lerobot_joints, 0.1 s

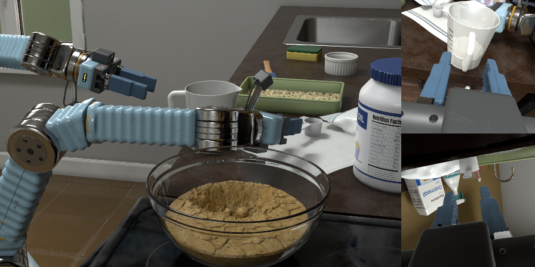R joints 13 7 -32 68 65 66 98, 551 -515 970, 92 31 -23, -32 95 0, 32. L joints -67 26 9 77 -64 36 58, 355 -317 1025, 67 -71 -24, -73 -69 1, 43. Torso joints 236. Camera -200 -1413 1380, 50 80 -35, 85 -53 -1
{"right_j1.pos": 12.6, "right_j2.pos": 7.2, "right_j3.pos": -32.4, "right_j4.pos": 68.2, "right_j5.pos": 64.6, "right_j6.pos": 65.6, "right_j7.pos": 97.5, "right_grip.pos": 34, "left_j1.pos": -67.0, "left_j2.pos": 25.9, "left_j3.pos": 9.2, "left_j4.pos": 77.4, "left_j5.pos": -64.1, "left_j6.pos": 35.8, "left_j7.pos": 57.9, "left_grip.pos": 46, "t1.pos": 235.6}

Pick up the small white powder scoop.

{"right_j1.pos": 12.5, "right_j2.pos": 7.1, "right_j3.pos": -32.3, "right_j4.pos": 68.4, "right_j5.pos": 64.5, "right_j6.pos": 65.4, "right_j7.pos": 97.4, "right_grip.pos": 34, "left_j1.pos": -67.9, "left_j2.pos": 26.9, "left_j3.pos": 7.9, "left_j4.pos": 77.4, "left_j5.pos": -67.1, "left_j6.pos": 33.8, "left_j7.pos": 60.5, "left_grip.pos": 46, "t1.pos": 235.6}
